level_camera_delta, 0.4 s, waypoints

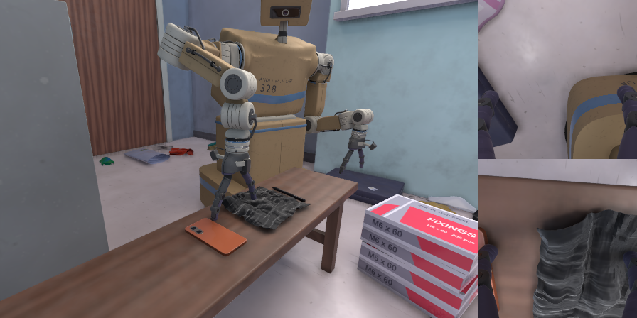R -8 312 595, -3 100 -4, 65 5 76, 126, tips 0 -74 146, 0 81 143. L 519 374 1084, -3 100 5, -85 0 -53, 126, tips 0 75 146, 0 -74 147. Camera 646, 0 29 96, 100 -1 0

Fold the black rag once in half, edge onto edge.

R489500485499501500493t500499500i500486506 L500499501499500500500
